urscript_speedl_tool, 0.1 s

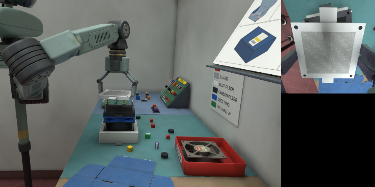R -87 186 839, 0 100 0, 99 0 -13, 119. Base. Camera 366, 1 21 98, 100 -3 0

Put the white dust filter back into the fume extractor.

speedl(in_tool([0.026, 0.022, 0.084, -0.03, 0.03, -0.29]), a=5)
rq_move(21)
set_base([0.000, 0.000, 0.00])
